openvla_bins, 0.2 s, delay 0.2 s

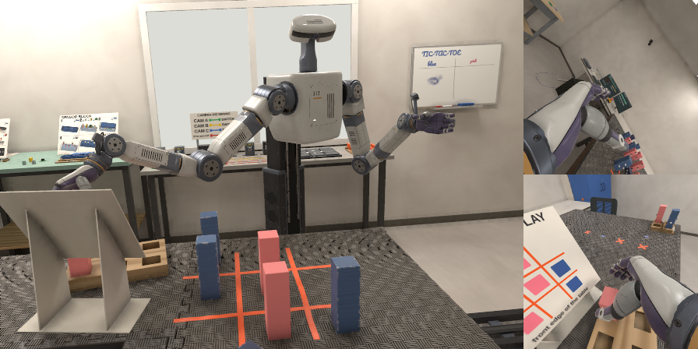R -498 100 1028, 20 90 -38, -96 11 -25, 79, tips 15 0 124, 21 94 126, 4 93 126, -13 94 122, -27 95 107. L 585 -195 1340, -48 9 -88, -88 -7 47, 96, tips 15 12 123, 21 -106 124, 4 -106 125, -13 -107 122, -28 -104 102. Base. Camera 534, -5 -97 -25

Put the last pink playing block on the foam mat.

129 147 133 128 128 128 181 128 129 128 128 127 128 128 128 128 128 128 128 128 127 128 128 128 128 128 128 128 255 128 128 128 128 128 128 128 128 128 128 128 128 128 128 128 128 128 128
